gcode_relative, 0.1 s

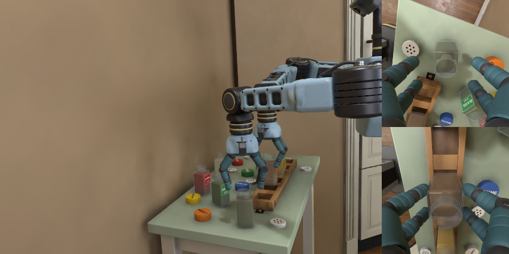R 378 153 117, 0 -1 -100, 100 1 0, 40, tips 19 -27 130, 19 29 131, -19 28 131, -19 -28 131. L 393 372 122, 0 -1 -100, 95 32 -1, 66, tips 19 41 131, 19 -41 131, -19 -41 131, -19 41 131. Base. Camera 135 1168 420, 45 -88 -17, -90 -44 -7

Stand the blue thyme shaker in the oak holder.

T1 G91 G1 X0.6 Y0.1 Z-0.3 A0.0 B0.2 C0.1 S25.2
T2 G91 G1 X0.0 Y0.0 Z0.0 A0.0 B0.0 C0.0 S66.3
